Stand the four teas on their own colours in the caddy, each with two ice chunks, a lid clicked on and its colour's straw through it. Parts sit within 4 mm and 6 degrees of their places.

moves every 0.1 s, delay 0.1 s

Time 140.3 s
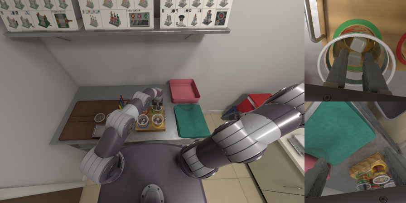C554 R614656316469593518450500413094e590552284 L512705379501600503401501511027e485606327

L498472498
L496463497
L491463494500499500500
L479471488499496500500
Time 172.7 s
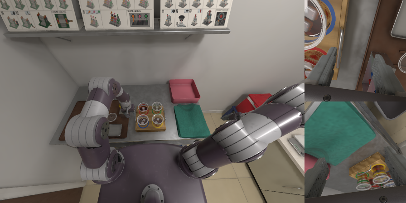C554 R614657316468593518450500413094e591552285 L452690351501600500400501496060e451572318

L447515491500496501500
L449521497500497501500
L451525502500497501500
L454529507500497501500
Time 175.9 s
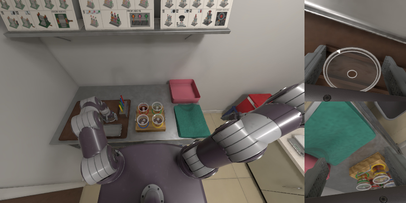C554 R614656316469593518450500413094e591552285 L401728360500600500401500484093e418613325

hold
hold
L500488498
L501476497
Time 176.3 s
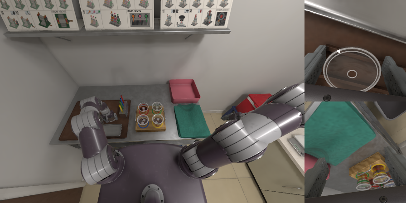C554 R614656316469593518450500413094e591552285 L401728360500600500401500484093e418613325

L503473493
L506477488500501500500
L509479484
L513478481500501500500
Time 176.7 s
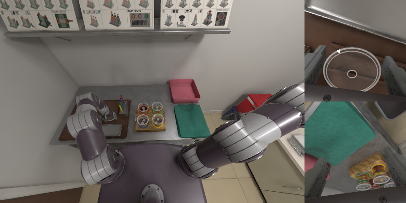C554 R614656316469593518450500413094e591552285 L403718357500600500401500484093e419602324

L520474478500502499500
L527469476500503499500
L535467479500503500500
L540469484500503500500
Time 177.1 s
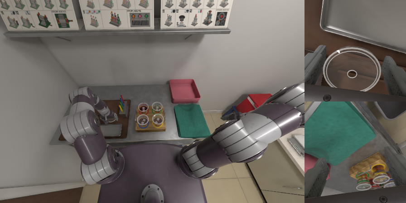C554 R614656316469593518450500413094e591552285 L411707348500600501401500487093e424587319

L539474490500504499500
L534481496500504499500
L528486500500503499500
L524489502500502499500
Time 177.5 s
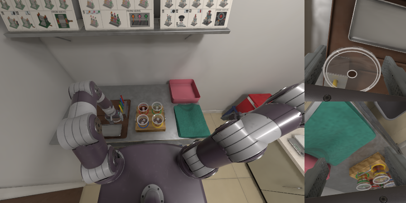C554 R614657316469593518450500413094e591552285 L426696344499600502400499492093e434575316

L529489505500503499500
L537487507501504499500
L544486511501504499500
L548487516501505499500
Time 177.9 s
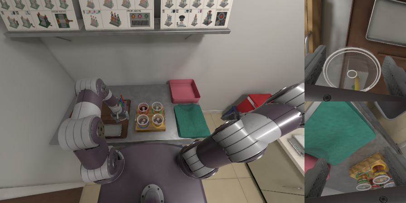C554 R614656316469593518450500413094e591552285 L440691346499600503400499496093e444571316

L549490521501505499500
L547494524501504499500
L545497528501504499500
L543500530501505499500
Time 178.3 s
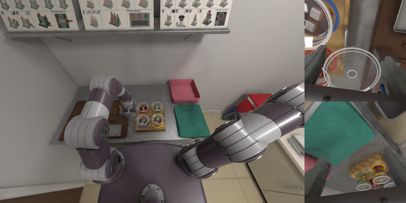C554 R614657316469593518450500413094e591552285 L459687355499600504400499503093e456570317

L539502527501504499500
L533504523502503499500
L522510515502502499500
L511515508
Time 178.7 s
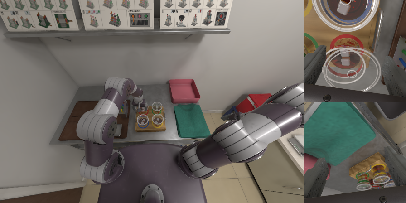C554 R614657316469593518450500413094e590552285 L476689366499600504400499509093e466576321

L503512503
hold
hold
hold
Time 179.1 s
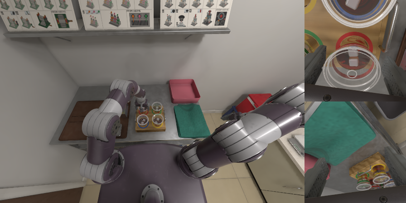C554 R614657316469593518450500413094e590552284 L479693368500600505400500509093e468581324

hold
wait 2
L498499499
hold
hold
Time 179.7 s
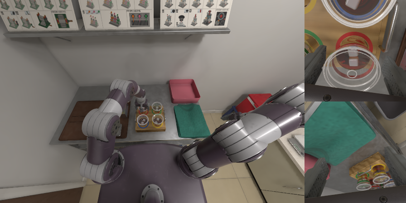C554 R614657316469593518450500413094e590552285 L479693368500600506400500509093e468581324

hold
L499502499
L499505499
L499504500499501500500
L500502501
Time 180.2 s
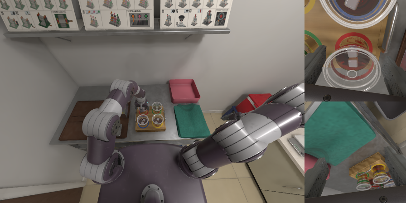C554 R614657316469593518450500413094e591552285 L479694368500600505400500509093e468582324

L500500500498500500500
L499500499497500500510
hold
hold
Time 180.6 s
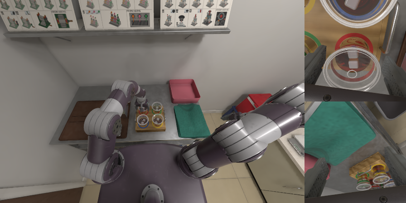C554 R614657316469593518450500413094e591552285 L479695369500600502400500510093e468583325

hold
hold
hold
L499501498
